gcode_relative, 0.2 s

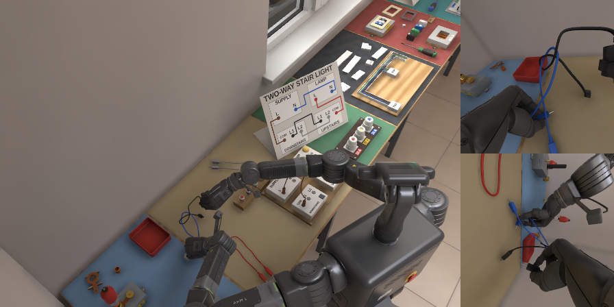R 545 301 110, 66 49 -57, -59 80 0, 0, tips 15 37 124, 16 58 125, 7 45 63, -10 43 56, -22 42 51. L 438 388 15, 30 -19 -94, -53 -85 0, 0, tips 15 -35 125, 16 -57 126, 6 -43 73, -10 -40 64, -21 -39 58. Base. Camera -217 588 1379, 55 -30 -78, -51 -86 -3

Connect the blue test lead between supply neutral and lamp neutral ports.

T1 G91 G1 X0.5 Y0.2 Z-0.3
T2 G91 G1 X-4.9 Y-7.1 Z-0.6 A-2.2 B-3.6 C-0.1 S0.6
T2 M100 (thumb) 0.1 -1.1 -0.4
T2 M100 (middle) 0.0 -0.1 -1.6
T2 M100 (ring) 0.0 0.0 -1.7
T2 M100 (little) 0.5 -0.5 -1.2
